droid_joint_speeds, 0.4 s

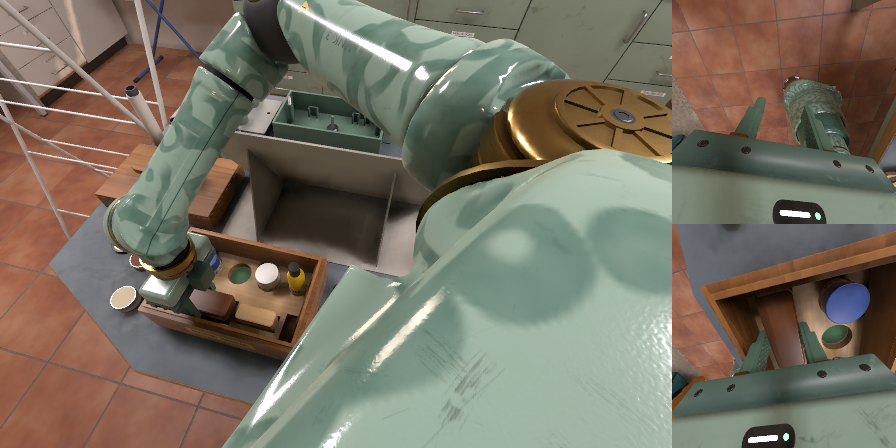R joints 99 26 -127 104 101 -61 77, 416 -119 48, -2 5 -100, 31 -95 -6, 41. L joints 70 74 -86 135 100 -97 93, 317 296 115, -2 0 -100, 1 -100 -1, 51. Torso joints 350. Base. Head -57 54. Camera 101 -61 576, 31 -49 -81, -84 -54 0

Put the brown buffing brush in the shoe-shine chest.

[-0.01, 0.00, 0.00, -0.01, -0.01, 0.00, 0.00, 0.49, 0.00, 0.00, 0.00, 0.00, 0.00, 0.00, 0.00, 0.54, 0.000, 0.000, 0.000, 0.000, 0.00, 0.00]
